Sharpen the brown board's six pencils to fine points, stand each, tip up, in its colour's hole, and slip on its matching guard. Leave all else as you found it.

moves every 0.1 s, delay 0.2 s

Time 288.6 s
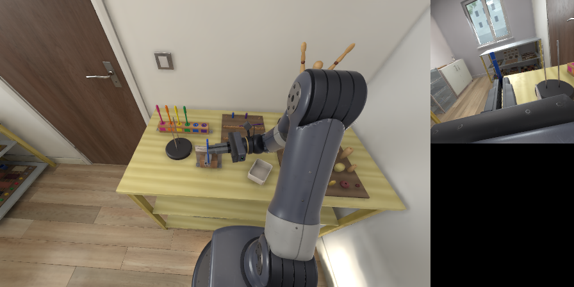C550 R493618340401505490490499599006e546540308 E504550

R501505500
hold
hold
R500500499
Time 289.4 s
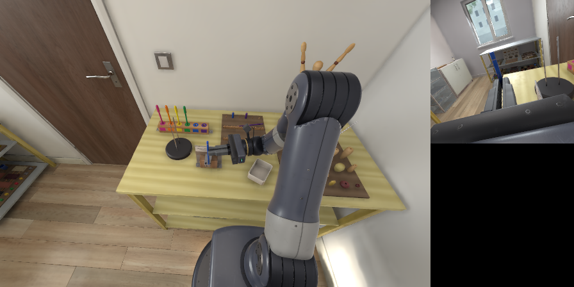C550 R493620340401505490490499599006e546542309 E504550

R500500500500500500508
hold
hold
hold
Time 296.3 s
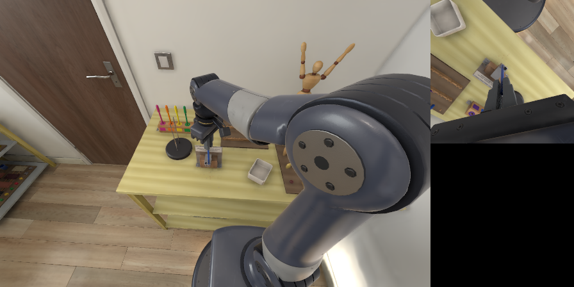C550 R494614341500600500426500433006e531525271 E504550

hold
R501502500500500499500
R501500500500500500500
hold
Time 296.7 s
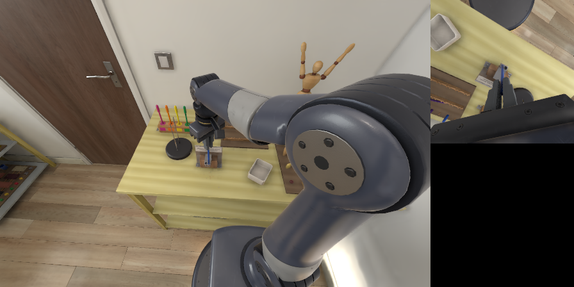C550 R494614341500600500425500434006e531525271 E504550

hold
hold
R501500500500500500510
R501500500500500500508
hold
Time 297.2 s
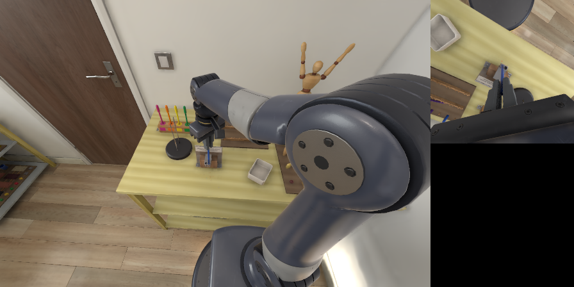C550 R495614341500600499425499434007e531525271 E504550

hold
R500499499501491500500
R500499498501468500500
R501500498500449500500
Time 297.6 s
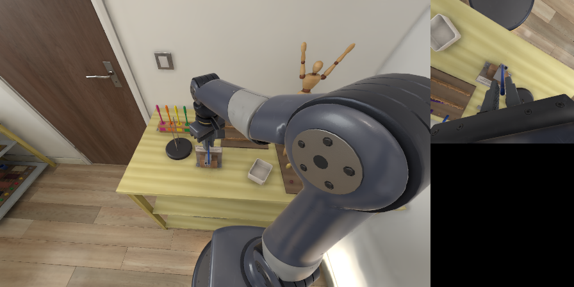C550 R495614341500600499426499433014e531525271 E504550

R501500499500440500500
R501500500501439500500
R501499500501440500500
R501499499500440500500
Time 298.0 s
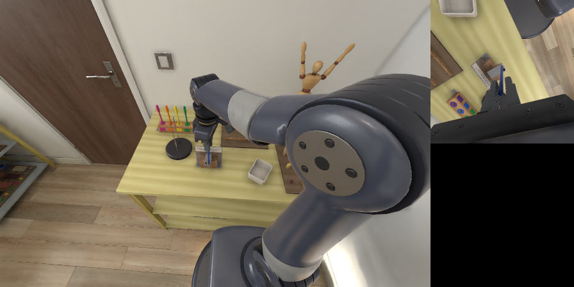C550 R494614340500600500503500400014e531525271 E504550

R500500499500441500500
R500500500500441500500
R501500500500440500500
R501499500500441500500
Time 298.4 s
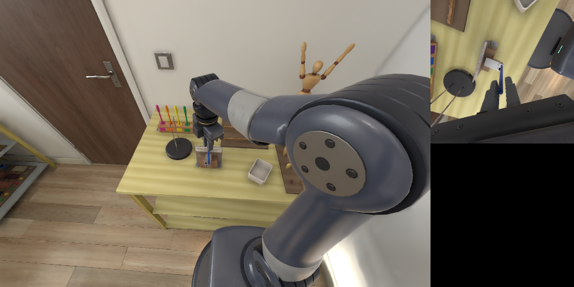C550 R494614340500600499573500432014e531525271 E504550

R501499499500440500500
R501499499500441501500
R501500500500439501500
R501500500501441500500
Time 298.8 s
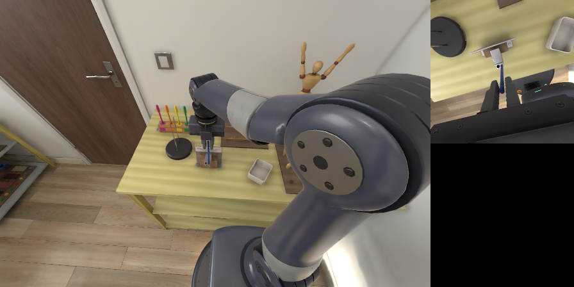C550 R494614340500600499599500514014e531525271 E504550

R501499500501440500500
R501499499500440500500
R501499500500439500500
R501500500500441500500
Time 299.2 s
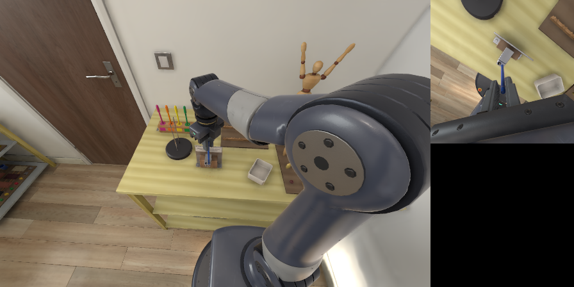C550 R494613340500600499550500587014e531525271 E504550

R501500500500440500500
R501499499500441500500
R500499499501440501500
R500499500501441501500
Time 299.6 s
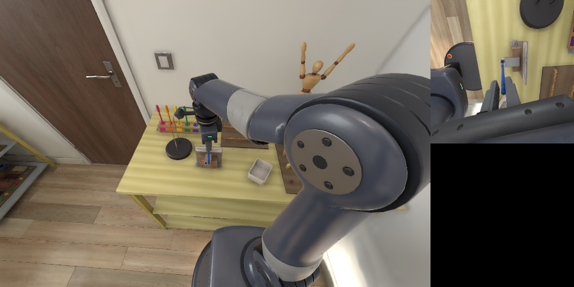C550 R495614340501600499463501593014e531525271 E504550

R501500500500441500500
R501500500500441500500
R501499500500441500500
R501499499501450500486
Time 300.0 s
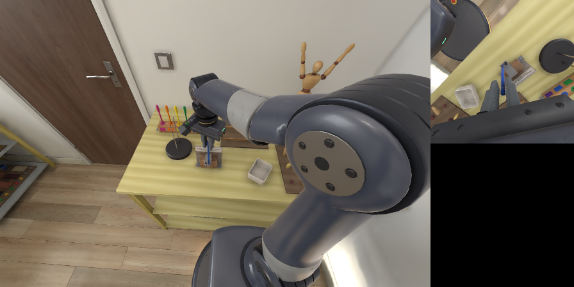C550 R494614340501600499402501518014e531525271 E504550

R501500499500473501500
R501500500500492501500
R501500500500499500500
hold
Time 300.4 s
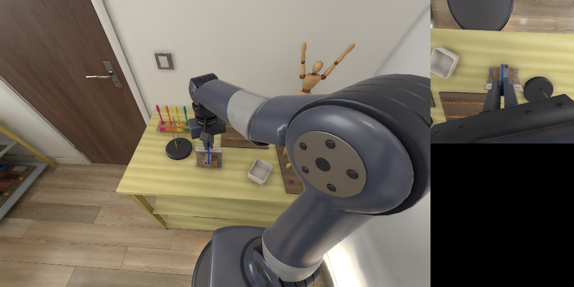C550 R494613340500600499404500472007e531525271 E504550

hold
R501500500500510500500
R501501500500533500500
R501501500500551500500
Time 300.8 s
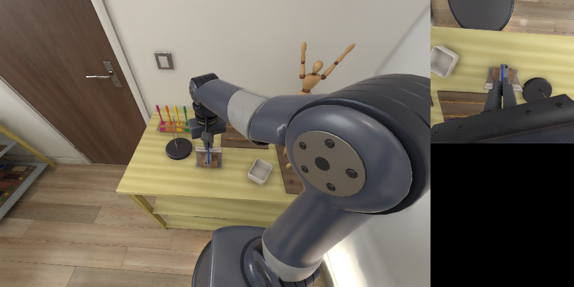C550 R494613340500600500404500474006e531525271 E504550

R501502499500559499500
R501502499500559499500
R501502500500560499500
R501502500499560500500
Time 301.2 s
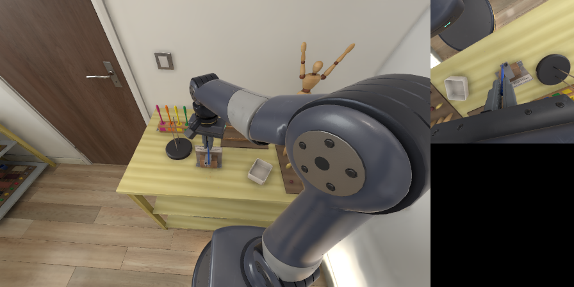C550 R494613340500600500412500547006e531525271 E504550

R501502499499561500500
R501502499499560500500
R501502499499561500500
R501502499499561500500
